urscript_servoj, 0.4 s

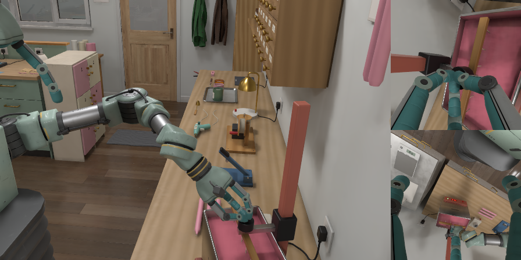R joints 159 20 -102 76 -98 159 85, 293 -110 1558, 0 0 -100, 0 100 0, 142, tips 0 -82 147, 71 41 147, -71 41 147. L joints 103 26 -101 87 -137 68 -77, 710 98 1208, 71 -13 -69, -50 -79 -36, 0, tips 0 3 145, 5 -5 146, -5 -6 146. Torso joints 496. Camera 651 -596 1746, -9 91 -41, 99 10 2
servoj([2.7677, 0.3550, -1.7738, 1.3234, -1.7048, 2.7691, 1.4838]) # right
rq_move(0) # right
set_thumb([0.000, -0.082, 0.147]) # right
set_index([0.071, 0.041, 0.147]) # right
set_middle([-0.071, 0.041, 0.147]) # right
servoj([1.7891, 0.4623, -1.7574, 1.5241, -2.3941, 1.1948, -1.3391]) # left
rq_move(255) # left
set_thumb([0.000, 0.003, 0.145]) # left
set_index([0.005, -0.005, 0.146]) # left
set_middle([-0.005, -0.006, 0.146]) # left
set_torso([0.496])

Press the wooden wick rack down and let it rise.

servoj([2.7690, 0.3543, -1.7751, 1.3222, -1.7049, 2.7704, 1.4819]) # right
servoj([1.8731, 0.4484, -1.7422, 1.4752, -2.2858, 1.2481, -1.4409]) # left
rq_move(192) # left
set_thumb([0.000, -0.020, 0.128]) # left
set_index([-0.025, 0.014, 0.119]) # left
set_middle([0.025, 0.014, 0.118]) # left
